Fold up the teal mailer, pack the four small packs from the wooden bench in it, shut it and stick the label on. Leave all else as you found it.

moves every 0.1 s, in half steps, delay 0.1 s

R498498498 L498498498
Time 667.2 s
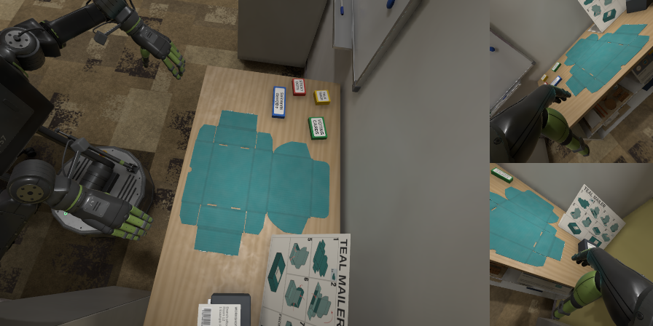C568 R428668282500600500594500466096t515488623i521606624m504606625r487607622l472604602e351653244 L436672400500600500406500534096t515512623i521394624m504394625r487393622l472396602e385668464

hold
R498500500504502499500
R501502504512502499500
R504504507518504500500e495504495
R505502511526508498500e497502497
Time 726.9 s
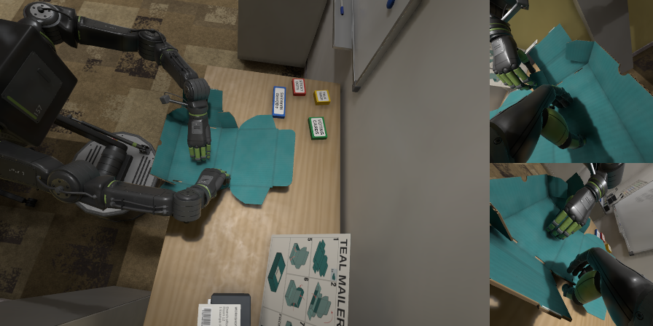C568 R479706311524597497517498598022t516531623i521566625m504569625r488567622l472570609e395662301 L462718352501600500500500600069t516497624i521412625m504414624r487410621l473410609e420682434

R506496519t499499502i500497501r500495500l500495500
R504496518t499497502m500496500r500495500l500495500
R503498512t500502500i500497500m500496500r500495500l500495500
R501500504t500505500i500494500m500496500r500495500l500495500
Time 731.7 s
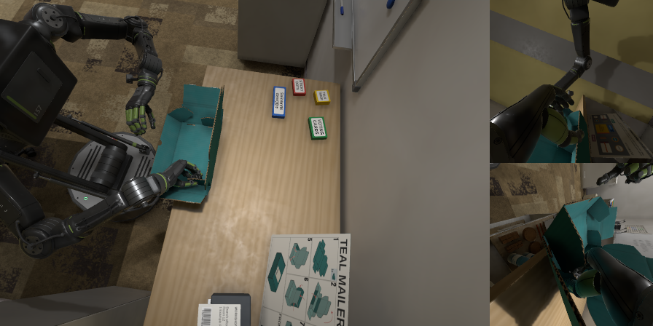C568 R461712318568573492497514599000t515540624i521553626m505551623r489548620l472549609e367692269 L418703361524564427547558566054t515488624i521418625m504418625r487418621l472416609e392704476

L531542493
L525524494
L510508498
L504500499500500500500
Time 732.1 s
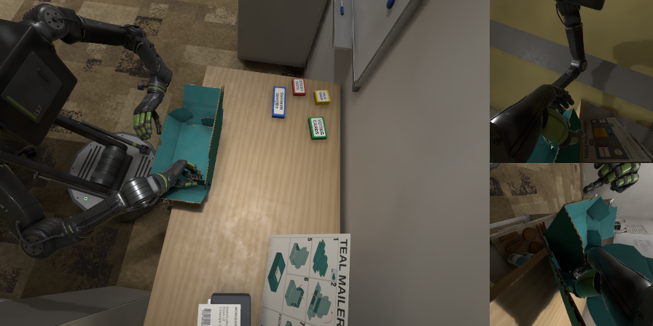C568 R461712318568573492497514599000t515540624i521553626m505551623r489548620l472549609e367692269 L422710361521562424551559562055t515488624i521418625m504418625r487418621l472416609e389710472

hold
hold
L518492496
L531484493500498502500
L537482492501498504500
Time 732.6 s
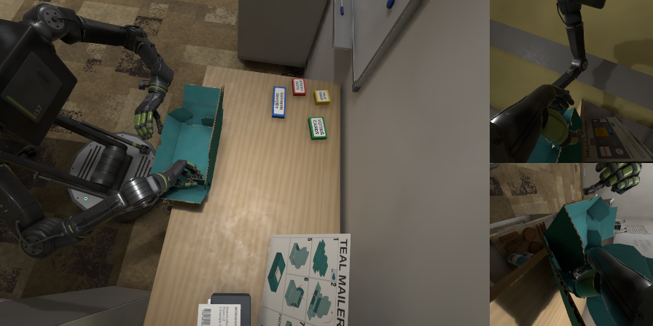C568 R461712318568573492497514599000t515540624i521553626m505551623r489548620l472549609e367692269 L424709360521562424551559562055t515488624i521418625m504418625r487418621l472416609e389710472

L536484494501500506500
R501536496497500503500 L536484496500502508500
R502536498496500501500 L536484496501502512500
R502538498498498498500 L534484495501502514500t499501500
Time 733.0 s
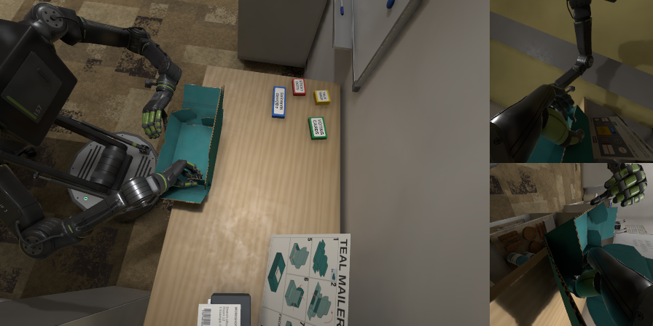C568 R461712318570571491498514599000t515540624i521553626m505551623r489548620l472549609e366692269 L432704359516563424547562562055t516488624i521418625m504418625r487418621l472416609e395708466

R503538497497498497500 L532486495501502514500
R503538497495498495500 L528488496501502512500
R503538497494498491500 L524490497502502508500
R501538496495500485500 L516494497501500504500t497500500
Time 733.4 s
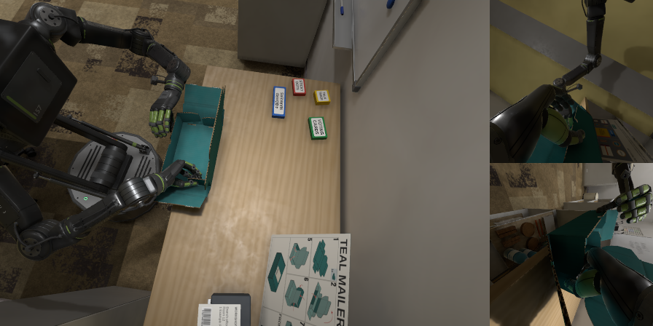C568 R461712318576564491498516599000t515540624i521553626m505551623r489548620l472549609e363694268 L437702359509565424542566562056t517489624i521418625m504418625r487418621l472416609e399707462

R501540496494500481500 L508498498500500502500
R501540496493500479500 Lt496499500
R501538496494500481500 L500502502e500494508
R503536495495500489500 L477504517503498495500t496499500
